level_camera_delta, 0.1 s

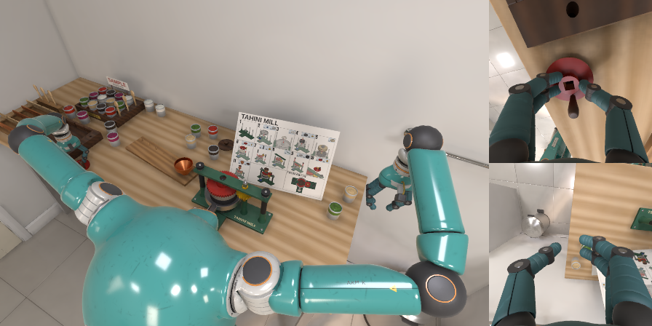R 407 614 452, 0 100 0, -95 0 31, 27, tips 0 -23 146, 12 21 146, -12 22 147. L -736 901 872, 0 100 1, 70 -1 71, 24, tips 0 21 145, 12 -20 146, -12 -22 146. Base. Camera 926, 2 71 70, 100 -3 0

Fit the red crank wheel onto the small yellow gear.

R500500500500500500501t500500500i500500500m500500500 L504488499500500500485t500491497i500506498m500506498 B500500500
